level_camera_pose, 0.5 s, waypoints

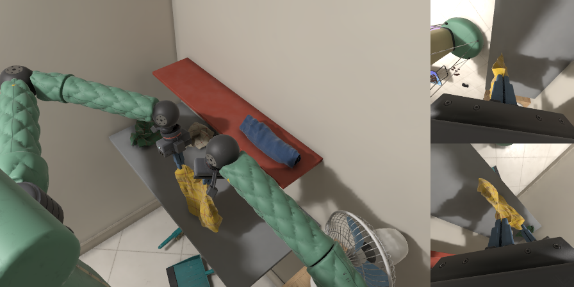R -26 826 631, -22 94 27, -97 -18 -14, 2. L -122 905 761, 17 96 -22, 78 0 62, 2. Base. Camera 1164, 0 72 69, 100 0 0
R494706408478594527403482486002 L469726440517596478578500562002 B500500500

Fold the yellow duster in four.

R493712405478594527404484478000 L464719441499600501579500561001
